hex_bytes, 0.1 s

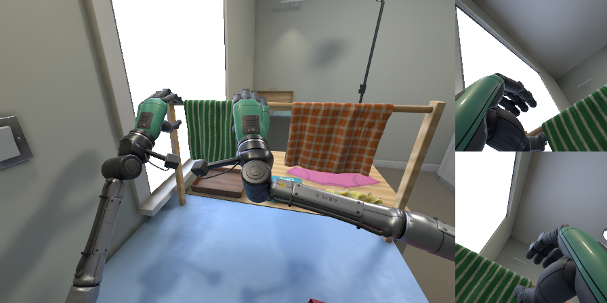R 29 111 508, -1 15 99, 0 -99 15, 41, tips 15 18 125, 21 75 125, 4 74 125, -13 75 122, -28 78 109. L -141 113 557, 29 16 94, -5 99 -15, 41, tips 15 -19 124, 21 -74 125, 4 -76 125, -12 -75 122, -28 -79 110. Base. Head 9 14. Camera 1309, -1 39 92, 100 2 0

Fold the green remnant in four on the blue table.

7DA8198867767FC80DA6B80180E8068008008008007F48008008008008008008008017E888C87E7F5800A238008008008008187FA80180D800800800800800800800800800800800800
